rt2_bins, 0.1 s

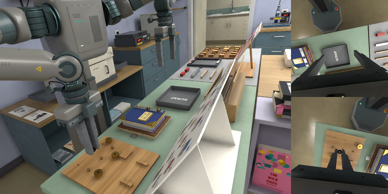R 475 -389 70, 0 0 -100, -9 100 0, 17. L 459 165 191, 0 1 -100, 0 100 1, 121. Camera 891 -651 431, -53 73 -42, 83 54 -11

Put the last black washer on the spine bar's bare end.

0 126 146 131 129 129 126 255 128 128 128 128 128 128 14
